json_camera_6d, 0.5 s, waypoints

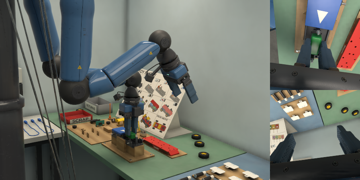R 178 19 1269, 43 80 41, -45 -21 87, 94. L -17 173 1490, -3 97 23, 82 -11 56, 21. Base. Camera 595, 2 -97 -23
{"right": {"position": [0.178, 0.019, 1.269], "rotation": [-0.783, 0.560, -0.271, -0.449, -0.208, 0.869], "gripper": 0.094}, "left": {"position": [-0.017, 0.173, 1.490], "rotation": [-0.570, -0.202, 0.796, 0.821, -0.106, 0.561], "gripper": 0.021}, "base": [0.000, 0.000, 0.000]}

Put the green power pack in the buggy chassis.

{"right": {"position": [0.178, 0.019, 1.269], "rotation": [-0.783, 0.560, -0.271, -0.449, -0.208, 0.869], "gripper": 0.094}, "left": {"position": [-0.017, 0.180, 1.493], "rotation": [-0.570, -0.202, 0.796, 0.821, -0.106, 0.561], "gripper": 0.000}, "base": [0.000, 0.000, 0.000]}
